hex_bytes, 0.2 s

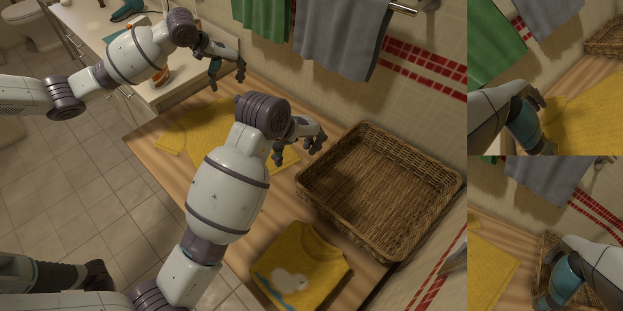R 123 596 453, 0 100 0, 88 0 47, 77, tips 22 9 153, 30 106 155, 6 106 154. L -65 617 801, -1 100 -1, -89 -2 -46, 78, tips 22 -8 153, 30 -106 155, 6 -108 154. Base. Camera 771, -5 79 61, 100 7 0

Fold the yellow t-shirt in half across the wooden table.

90C8A186C8008027D37FE8008488008007D68008007D580080F6CD8D580880E7D67818007C3800800826800800840800800800800
